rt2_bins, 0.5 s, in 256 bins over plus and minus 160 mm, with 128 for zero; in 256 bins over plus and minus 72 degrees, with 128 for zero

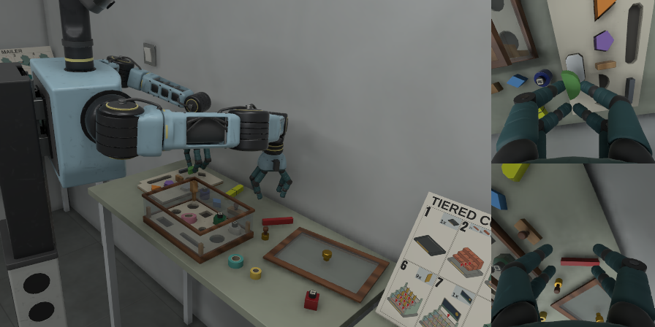R 568 -68 87, -1 0 -100, 95 -30 -1, 57, tips 19 -37 131, 19 36 131, -19 36 131, -19 -36 131. L 448 195 90, -1 0 -100, -3 100 0, 17, tips 19 16 130, 19 -17 131, -19 -9 128, -19 7 128. Base. Camera -142 -1049 704, 49 78 -40, 86 -52 4

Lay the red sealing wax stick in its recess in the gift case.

0 125 131 130 128 128 128 125 128 128 128 128 128 128 128 128 128 128 128 128 125 131 129 128 128 128 251 128 128 128 128 128 128 128 128 128 128 128 128 137 114 124
